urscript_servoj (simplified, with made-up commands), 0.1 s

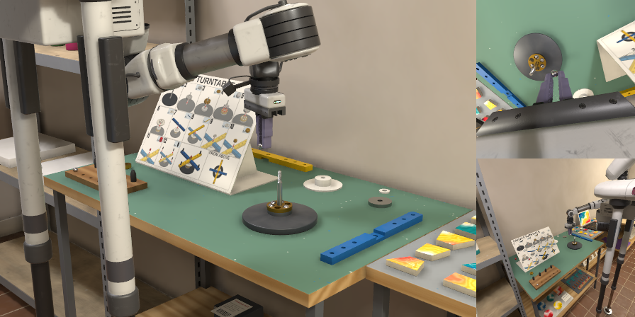R joints 71 107 -92 130 102 -77 72, 608 -31 177, 1 1 -100, 25 97 1, 12. Torso joints 687. Base. Camera -483 -1117 603, 65 70 -29, 73 -68 -2
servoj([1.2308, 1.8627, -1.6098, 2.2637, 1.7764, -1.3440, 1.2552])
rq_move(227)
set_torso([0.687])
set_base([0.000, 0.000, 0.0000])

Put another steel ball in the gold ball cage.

servoj([1.3197, 1.8509, -1.6612, 2.1881, 1.7511, -1.3281, 1.2678])
rq_move(255)
set_base([0.000, 0.000, 0.0001])
